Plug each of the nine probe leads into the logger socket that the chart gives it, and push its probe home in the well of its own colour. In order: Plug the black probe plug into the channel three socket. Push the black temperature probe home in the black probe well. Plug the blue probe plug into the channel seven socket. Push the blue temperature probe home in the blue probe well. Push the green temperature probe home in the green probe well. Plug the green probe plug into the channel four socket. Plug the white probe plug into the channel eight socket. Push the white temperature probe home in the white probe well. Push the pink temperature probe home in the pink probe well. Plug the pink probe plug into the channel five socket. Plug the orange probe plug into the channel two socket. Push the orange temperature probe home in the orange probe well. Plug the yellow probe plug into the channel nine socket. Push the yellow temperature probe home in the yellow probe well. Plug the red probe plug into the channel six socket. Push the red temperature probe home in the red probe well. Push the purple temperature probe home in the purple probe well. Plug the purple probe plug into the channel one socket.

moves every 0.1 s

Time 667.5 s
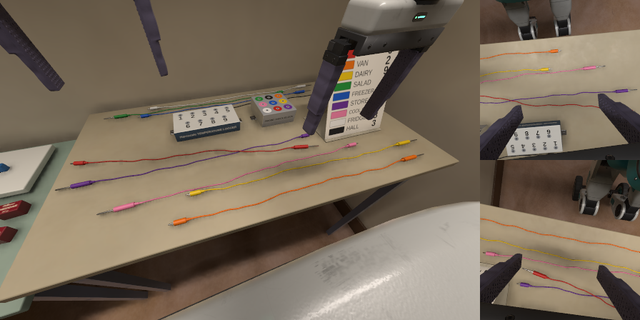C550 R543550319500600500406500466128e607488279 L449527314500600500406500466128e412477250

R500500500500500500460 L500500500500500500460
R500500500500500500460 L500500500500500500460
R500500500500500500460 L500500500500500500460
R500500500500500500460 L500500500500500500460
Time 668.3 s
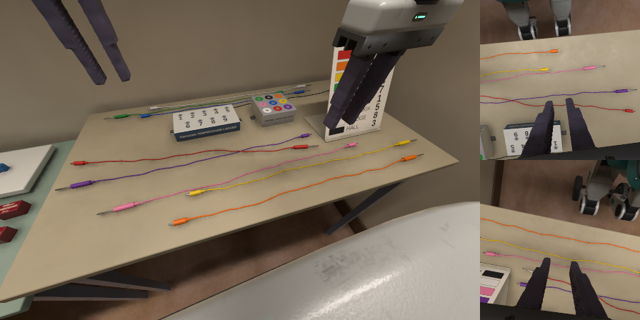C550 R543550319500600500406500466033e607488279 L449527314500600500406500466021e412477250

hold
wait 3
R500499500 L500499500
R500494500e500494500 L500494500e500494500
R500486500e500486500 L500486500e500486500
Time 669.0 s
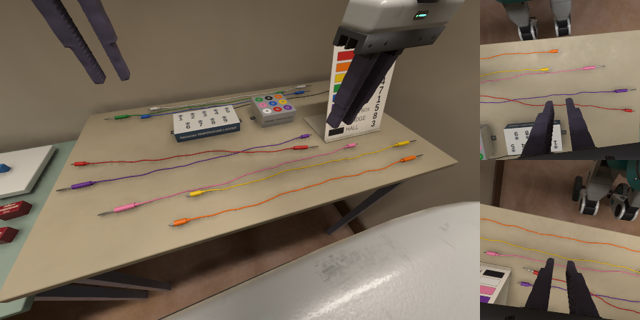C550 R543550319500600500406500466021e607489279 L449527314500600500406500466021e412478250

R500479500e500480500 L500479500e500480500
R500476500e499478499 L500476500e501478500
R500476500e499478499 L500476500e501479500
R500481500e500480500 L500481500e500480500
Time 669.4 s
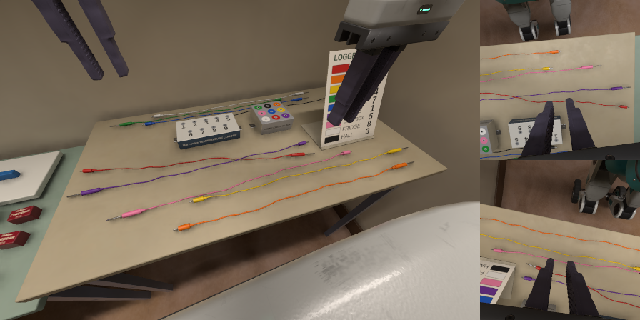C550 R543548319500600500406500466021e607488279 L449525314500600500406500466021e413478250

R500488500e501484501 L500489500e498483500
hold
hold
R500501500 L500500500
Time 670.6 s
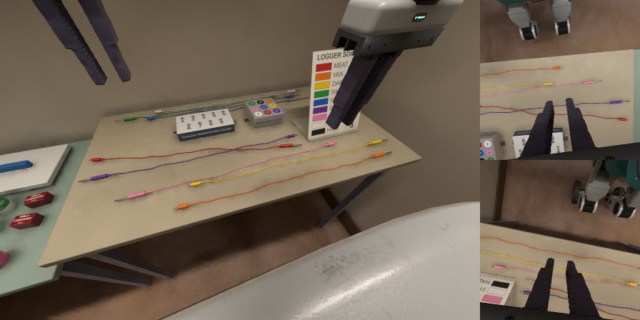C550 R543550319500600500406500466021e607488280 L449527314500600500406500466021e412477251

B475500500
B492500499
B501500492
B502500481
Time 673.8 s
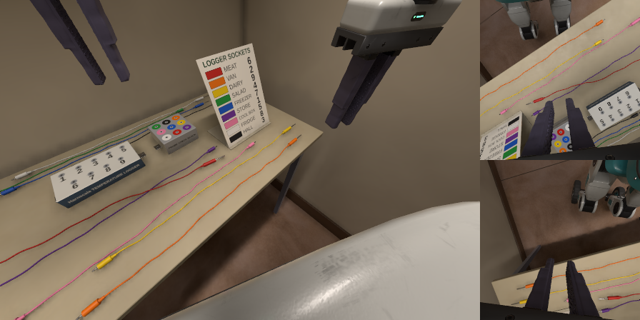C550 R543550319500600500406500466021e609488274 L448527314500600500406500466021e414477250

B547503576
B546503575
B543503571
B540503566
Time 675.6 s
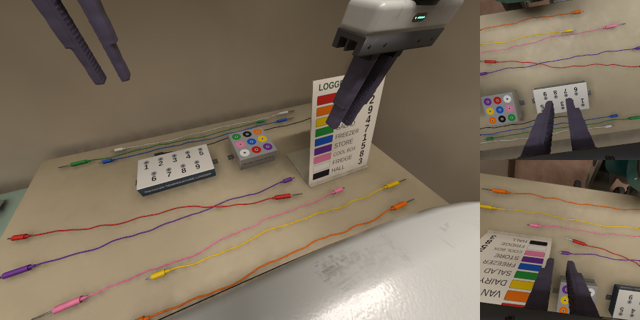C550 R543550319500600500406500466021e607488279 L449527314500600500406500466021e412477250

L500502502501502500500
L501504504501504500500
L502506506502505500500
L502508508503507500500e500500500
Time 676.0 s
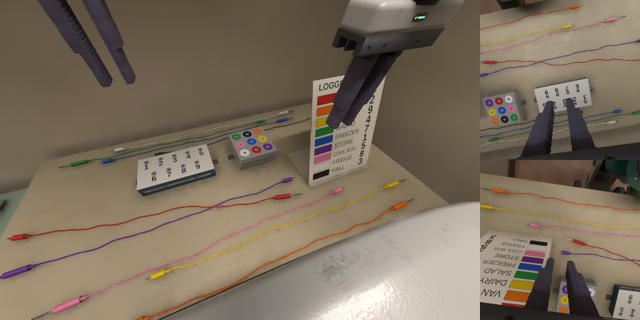C550 R543550319500600500406500466021e607488279 L449529316500600503404501472021e412477251

L502511510504510500500e500499499
L503513511505512501500
L504514513505514501500e499502501
L504516515506516501500e499501501
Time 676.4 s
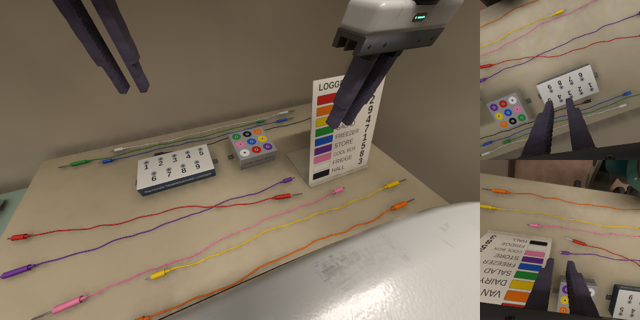C550 R543550319500600500406500466021e607488279 L450534320500600508401501488021e412478251

L505518516507518502500e498502501
L506519517508520502500e498502502
L508521518508523502500e498502502
L509522518509525503500e497503502
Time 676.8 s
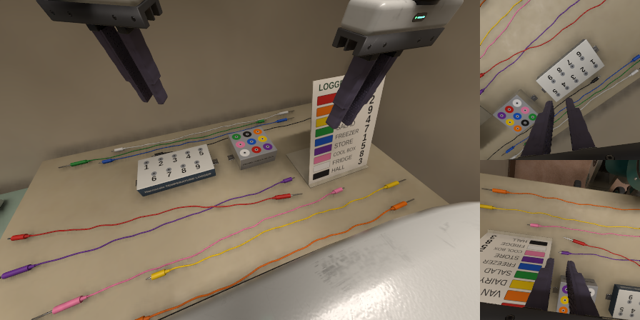C550 R543550319500600500406500466021e607488279 L453542328501598519402497519021e411479252

L510523518509527503500e497503502
L511524517510529504500e496503502
L512524516511531505500e495504501
L513523515512533505500e495505501
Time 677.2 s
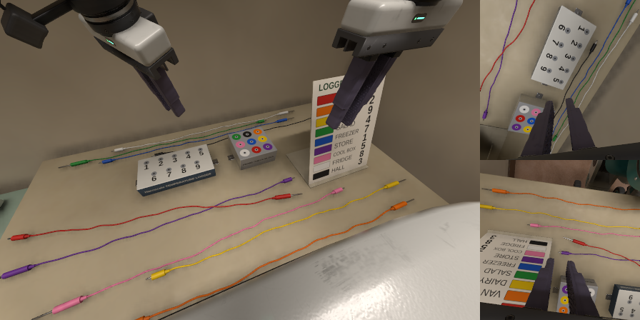C550 R543550319500600500406500466021e607488279 L458553335506595532419486557021e410480253

L514522515514534506500e494505501
L515520515516536506500e493505501
L515518514517537507500e491506501
L514514513519537508500e489507501
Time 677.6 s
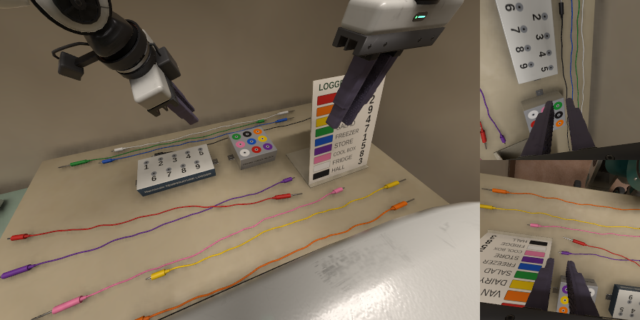C550 R543550319500600500406500466021e607488279 L464562342518587546462463585021e407483254

L514510513522538509500e488508500
L512505513525538510500e486509498
L512498512529538510500e483511497
L512491511533539511500e480512496
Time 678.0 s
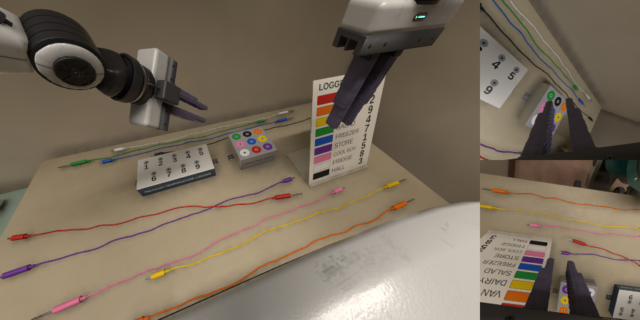C550 R543550319500600500406500466021e607488279 L470564347537571560517431570021e401487253

L513484507537539512500e480514496
L515476502540538512500e480514495
L519472495540536511500e483514496
L523470487538533509500e487512498
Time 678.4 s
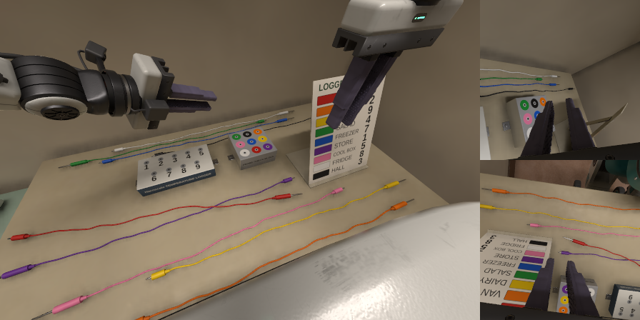C550 R543550319500600500406500466021e607488279 L478554347567540563556417493021e392492251

L527472479534531506500e491510500
L529474473529530505500e496508502
L530481468523529505500e500506504
L528487464519529506500e503504506
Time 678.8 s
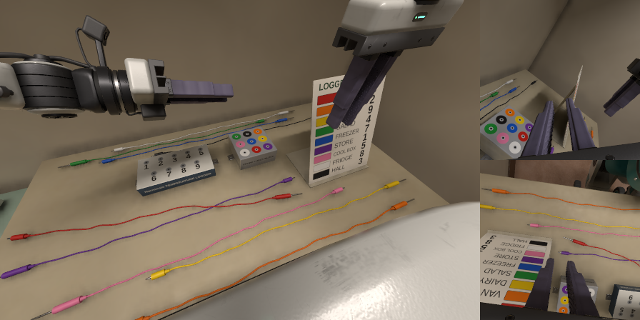C550 R543550319500600500406500466021e607488279 L490544335588524541546436438021e390496252

L525495461515528508500e504502507
L519503461512527510500e506501508
L513509463510526511500e507501508
L506516465508524513500e507501508
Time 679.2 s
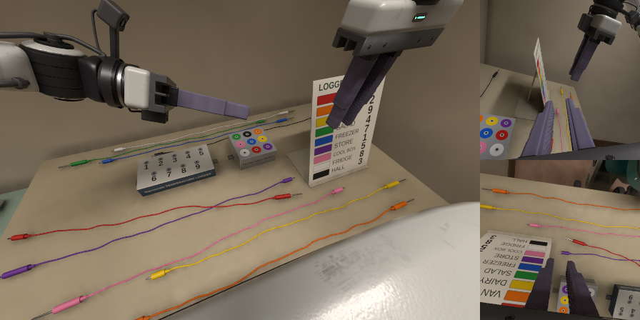C550 R543550319500600500406500466021e607488279 L498546318594534509524455414021e393496255

L499522469507522516500e507501508
L491526474506521518500e507501508
L484528479505519519500e508501507
L478528485505516521500e507501506
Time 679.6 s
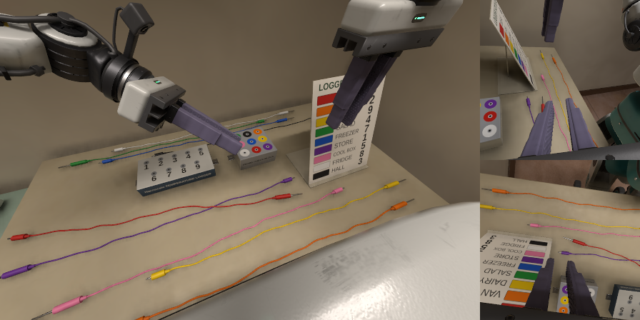C550 R543550319500600500406500466021e607488279 L493557307580558486508467406021e395497258

L474528491505513522500e507500506
L470526497505511522500e507500506
L467524502505510522500e507501506
L464521506504507522500e507501506
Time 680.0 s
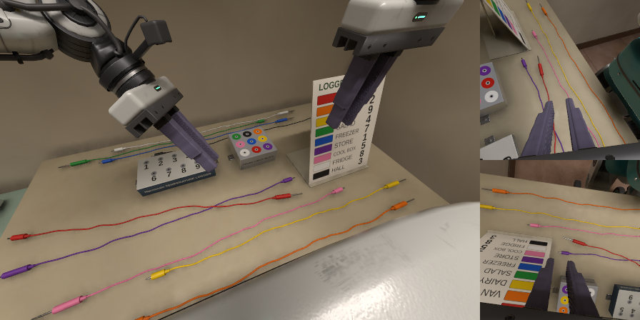C550 R543550319500600500406500466021e607488279 L479568307554582480502476403021e398497261

L464518509504505521500e506500505
L464514512505504520500e506500505
L465509515506502519500e506499504
L466506515505501519500e506500504
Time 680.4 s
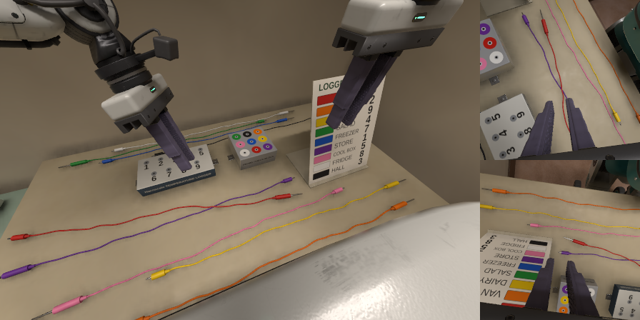C550 R543550319500600500406500466021e607488279 L464573312527595485504483401021e400498263

L468503515505500518500e505501504
L471501515505499516500e504502504
L473499515505499514500e504500503
L476498513504498512500e504499502
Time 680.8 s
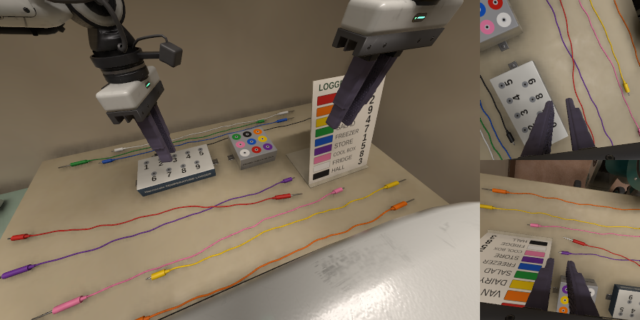C550 R543550319500600500406500466021e607488279 L451573318504600492508491401021e402498264

L479497512504498511500e503500502
L481496510504498510500e503500502
L485496508503498508500e502500501
L489496507503499506500e502500501
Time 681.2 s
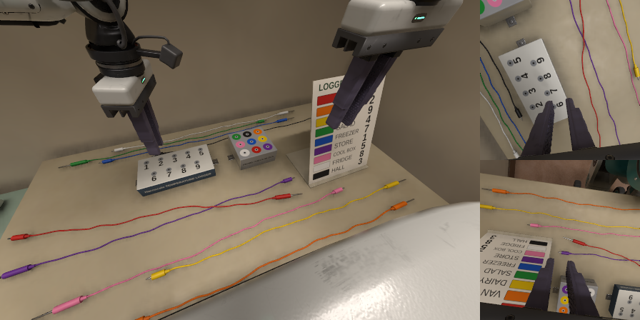C550 R543550319500600500406500466021e607488279 L444572322492600496512497401021e403498265

L492498505502499505500e502500501
L494499503
hold
hold
L500500500
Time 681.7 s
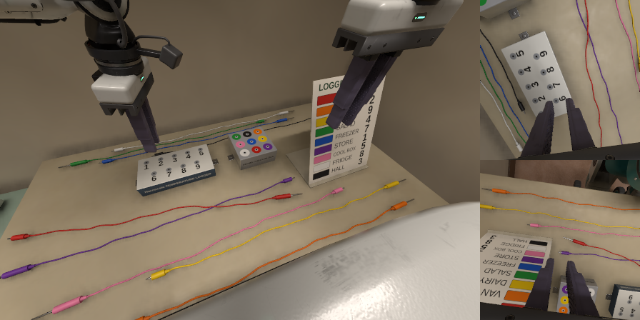C550 R543550319500600500406500466021e607488279 L441571324488599498513499401021e404499266

hold
hold
R493492494 L493499511501500501505
R486482486 L484499524501500502500
R478471479 L475500536500500502500
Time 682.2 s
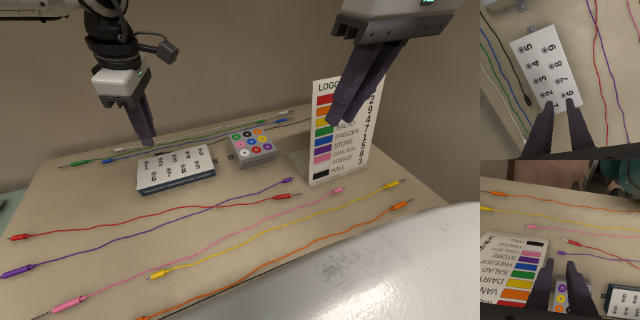C550 R539545314500600500406500466021e605485278 L437571331486599498513500401021e405500267

R472465474 L470501544500500503500
R471464473e481482497 L468505545500500504500
R474467474e484491506 L469510542500500504500
R479473479e486493506 L474522534500500504500
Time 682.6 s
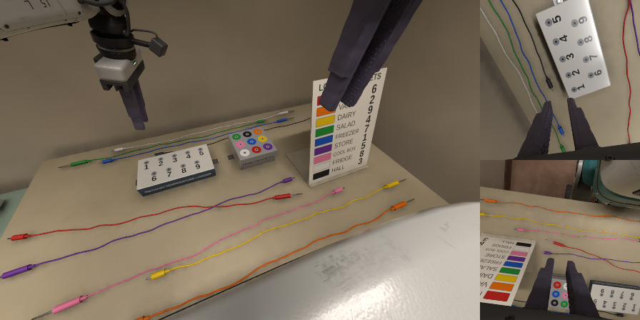C550 R528531304500600501406501466021e597477276 L425573347482598497513500401026e416509277

R484479484e488493504 L481535525501501504500
R490487490e493496503 L489543515
R496496496e497499502 L495545507501500501500
Re500501501 L499540502
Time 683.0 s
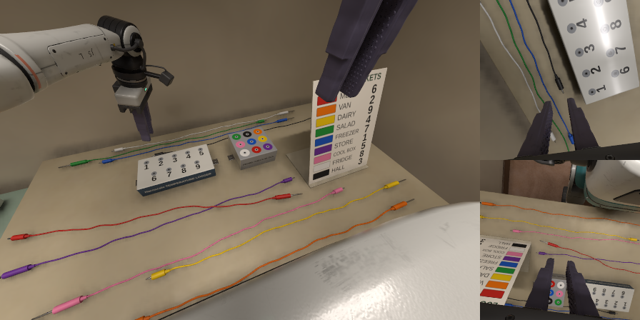C550 R524525300500600500406500466021e593475277 L419592354479598497513500401026e421521282

L500532501
L500519501
L501507500
L501501500
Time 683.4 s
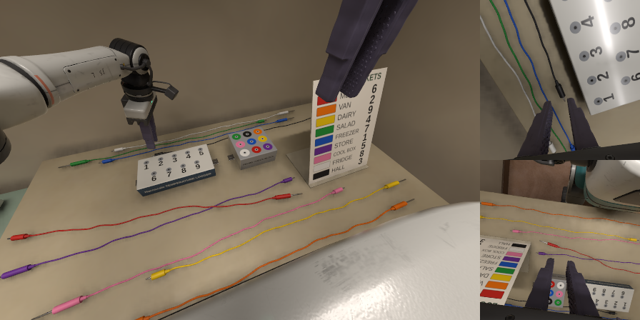C550 R524525300500600500406500466021e594475277 L419599354479598498513500401026e420525282

L500500500
hold
L501507500499500504500
L502516500498500508500
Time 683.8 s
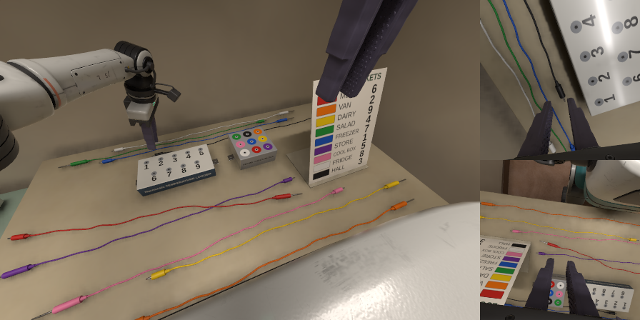C550 R524525300500600500406500466021e594475278 L420601354475597497513500401026e421526283

L503522500498501509500
L502523500499501508500
L501522500500500505500
L500519500
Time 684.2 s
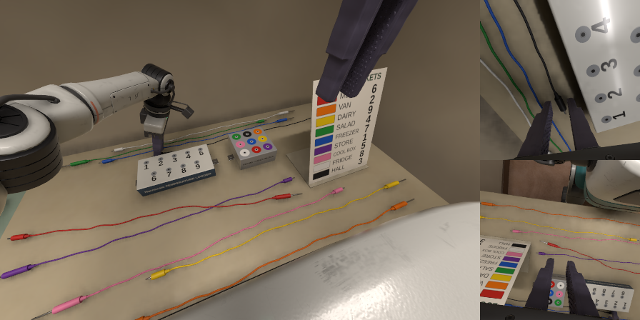C550 R524525300500600500406500466021e593475277 L420611354466594495512500401026e428533285

L499512500
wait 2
L500503500500500500500
hold
L500503500500500500474
hold
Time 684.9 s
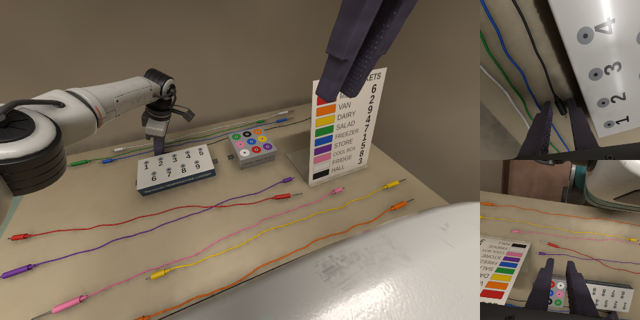C550 R524525300500600500406500466021e593475278 L420612354466594496512500401026e429534285

hold
hold
hold
hold
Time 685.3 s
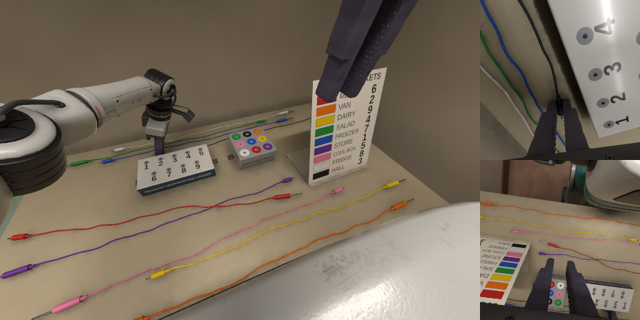C550 R524525300500600500406500466021e593475278 L420612354466594496512500401012e429534285

hold
hold
L491493497
L480485493
L467481489
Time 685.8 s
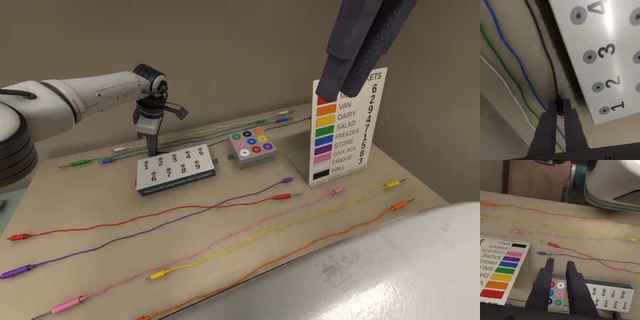C550 R524525300500600500406500466021e594475277 L414608352466594496512500401012e423530283

L459486484
L451492482
L447497481500500500500
L444499479e463488479
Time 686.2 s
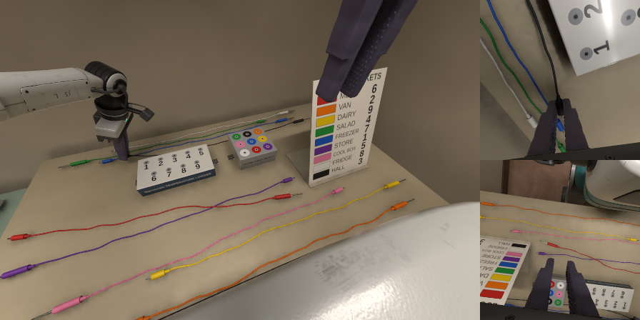C550 R524525300500600500406500466021e594475277 L393605344466594496512501401012e405524276

L444500479
L444500479
R500500500 L443500480e468506476
L443500480
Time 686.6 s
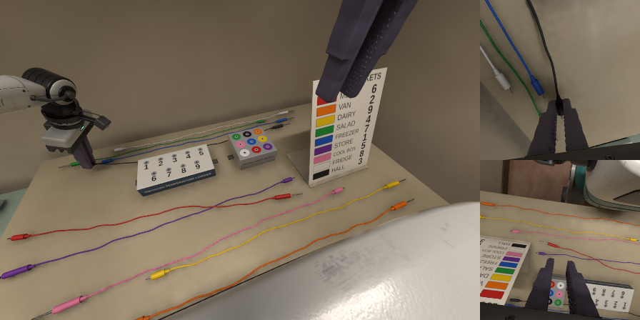C550 R524525300500600500406500466021e594475277 L368605335466594496512500401012e390522266

L445500480
L455499484
L467499488
L482500493
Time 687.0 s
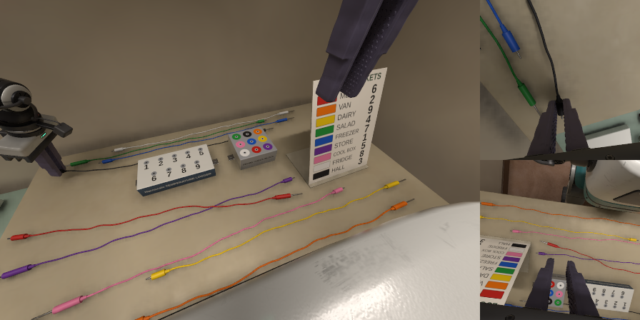C550 R524525300500600500406500466021e594475277 L350605328466594496512500401012e383524259

hold
L500500500
hold
hold
hold
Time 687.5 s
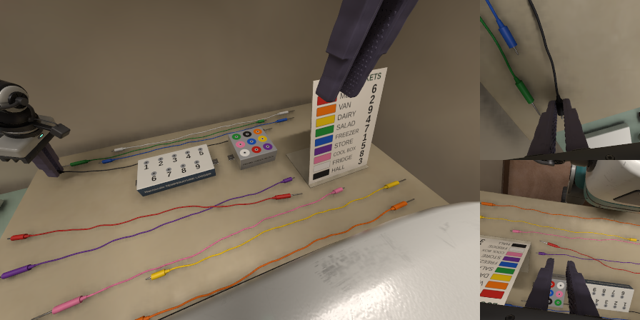C550 R524525300500600500406500466021e594475277 L350605328466594496512500401012e382524258

R495502509503500505500
R491503518506501510500
R489504521507501512500
R488503523507501513500
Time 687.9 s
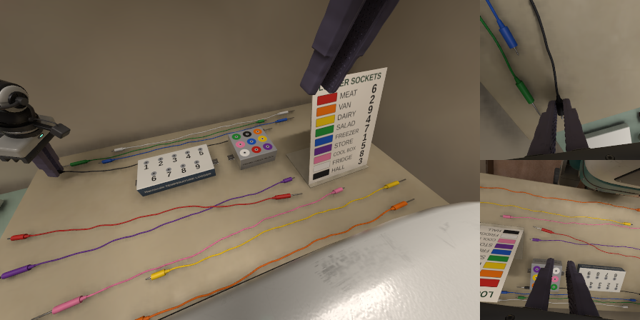C550 R520527307486599508406489467021e597478278 L350605328466594496512500401012e382524258

R486501531510501517500
R485498539514501521500
R487493542517500522500
R489489541518499521500
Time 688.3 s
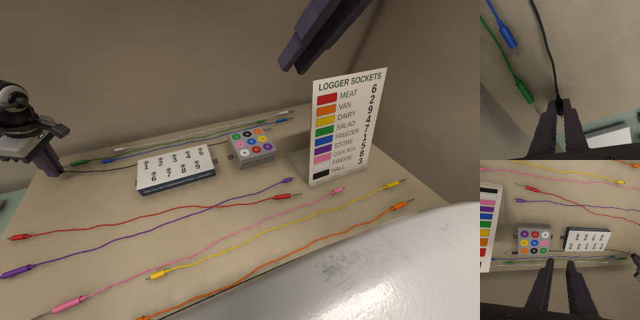C550 R514525323457586528413469463021e608489279 L350605328466594496512500401012e382524258

R492484539519499521500
R495480537519500520500
R498477534519500520500
R500474530520499519500
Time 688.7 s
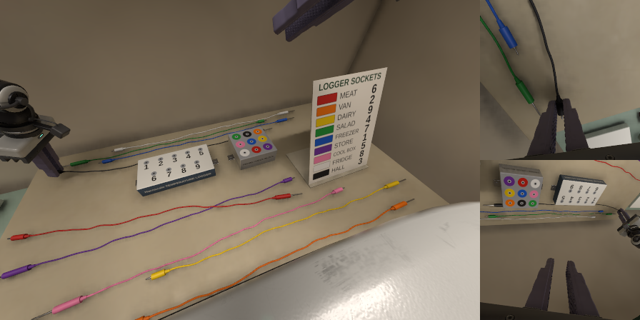C550 R512517337437563546423457453021e618505280 L350605328466594496512500401012e382524258

R504472525521499518500
R506469521521500518500
R507468516521500518500
R509467512521499517500
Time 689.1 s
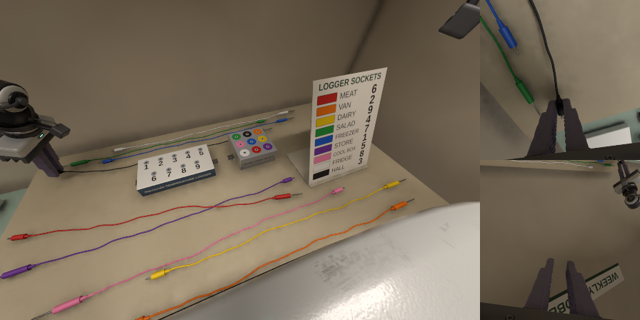C550 R514502347423522560438455436021e624524279 L350605328466594496512500401012e382524258

R510466506522499517500
R511466501522499517500
R511466495522499517500
R510466490521498517500e500529493
